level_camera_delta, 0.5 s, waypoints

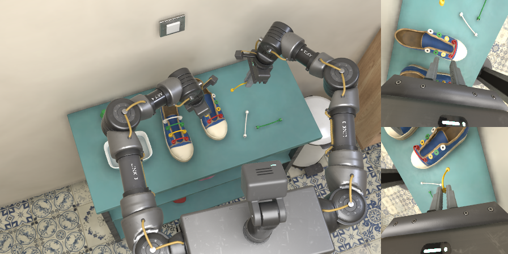R 253 1702 885, -25 96 -12, -16 8 98, 10. L 95 1732 794, 27 95 14, 46 0 -89, 28. Base. Camera 2674, 3 92 38, 100 -3 0

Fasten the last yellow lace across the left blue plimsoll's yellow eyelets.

R401473442494466545490 L500500500500500500499 B500500500
